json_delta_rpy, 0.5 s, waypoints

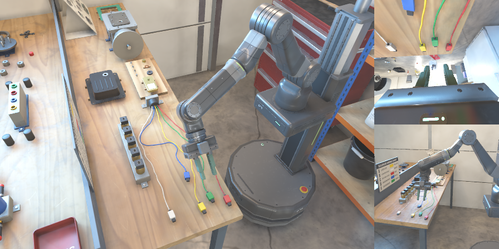R 659 227 114, 2 70 -71, -100 4 0, 32. Base. Camera 993 684 932, -33 -61 -72, -88 47 1

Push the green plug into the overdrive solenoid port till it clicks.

{"arm": {"position": {"x": 0.5, "y": 5.1, "z": -66.6}}, "base": {"forward": 0.0, "left": -0.1, "turn_left": 0.0}}
